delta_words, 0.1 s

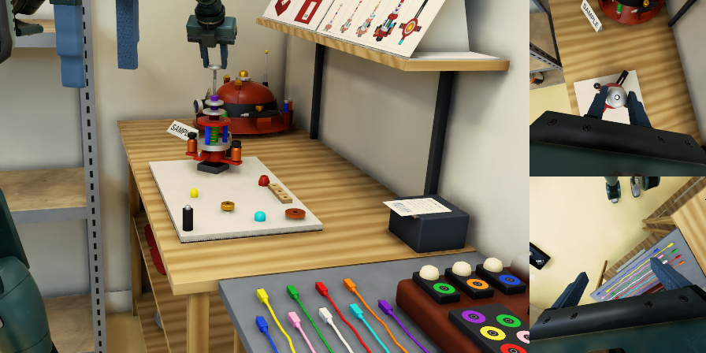R -159 97 614, 0 100 0, 20 0 98, 110. L -113 219 1506, 6 87 50, 99 0 -12, 35. Base. Camera 1273, 1 32 95, 100 -4 0

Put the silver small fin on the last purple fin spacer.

L down 23 close 9 B500500500
